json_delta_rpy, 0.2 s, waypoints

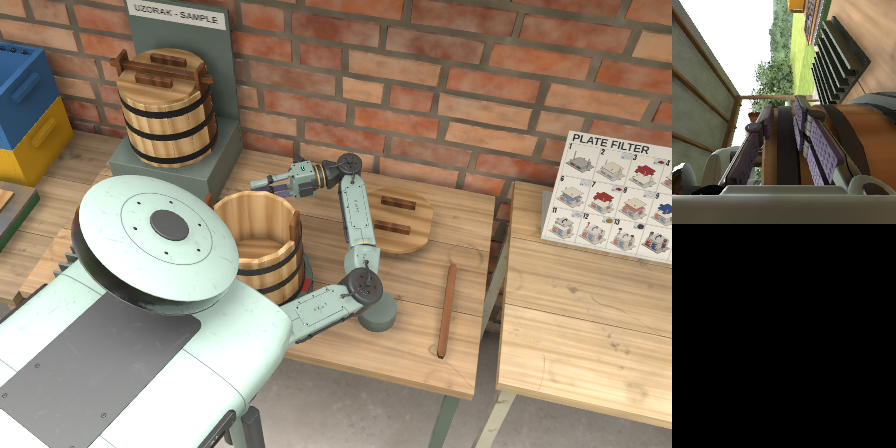R 654 262 202, -77 64 -4, 3 -2 -100, 26. Base. Camera -245 -530 1423, 56 35 -75, 55 -83 3

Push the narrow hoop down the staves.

{"arm": {"position": {"x": 0.1, "y": 0.1, "z": 4.1}, "rotation": {"roll": 0.1, "pitch": -0.2, "yaw": -0.4}}, "base": {"forward": 0.4, "left": -0.2, "turn_left": 0.0}}
